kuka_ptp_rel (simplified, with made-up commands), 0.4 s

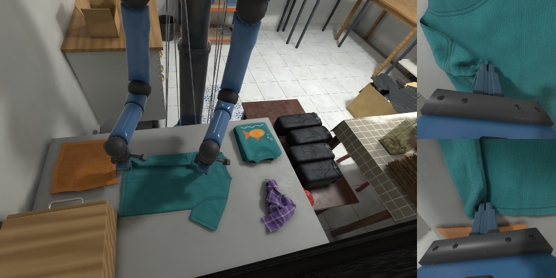R joints 2 15 82 -3 -108 76, 488 -240 25, -19 -5 -98, 96 19 -20, 2. L joints -14 14 85 5 -107 -89, 472 101 29, -17 -5 -99, 96 -24 -15, 3. Torso joints 700. Base. Camera 933 63 900, -59 5 -81, -5 99 10

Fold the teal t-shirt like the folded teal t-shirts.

R: PTP_REL {A1 0.49, A2 -1.99, A3 2.87, A4 1.40, A5 3.45, A6 -0.14}
R: GRIP(23.8)
L: PTP_REL {A1 -0.33, A2 -1.30, A3 1.65, A4 -1.91, A5 2.58, A6 0.89}
L: GRIP(24.0)
